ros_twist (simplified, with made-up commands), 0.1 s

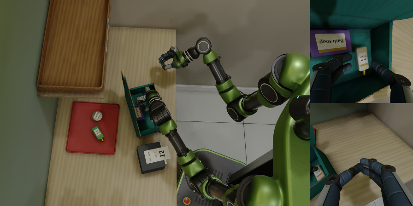R 561 -359 972, 74 0 -67, 0 -100 0, 0, tips 0 -4 142, 12 6 146, -12 6 146. L 573 -164 901, 37 -24 -90, 42 -82 39, 42, tips 0 30 146, 12 -29 146, -12 -29 147. Base. Camera 389 442 2468, 8 -36 -93, -93 -35 6

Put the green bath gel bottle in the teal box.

right_twist: {linear: {x: 0.000, y: 0.000, z: 0.000}, angular: {x: 0.00, y: 0.00, z: 0.00}}
right_gripper: {position: 0.000}
right_thumb: {thumb_x: 0.000, thumb_y: 0.059, thumb_z: -0.057}
right_index: {index_x: 0.000, index_y: -0.063, index_z: -0.045}
right_middle: {middle_x: 0.000, middle_y: -0.063, middle_z: -0.045}
left_twist: {linear: {x: -0.116, y: 0.125, z: 0.125}, angular: {x: 0.03, y: -0.11, z: -0.09}}
left_gripper: {position: 0.041}
left_thumb: {thumb_x: 0.000, thumb_y: 0.000, thumb_z: 0.000}
left_index: {index_x: 0.000, index_y: 0.000, index_z: 0.000}
left_middle: {middle_x: 0.000, middle_y: 0.000, middle_z: 0.000}
cmd_vel: {linear: {x: 0.000, y: 0.000}, angular: {z: 0.00}}
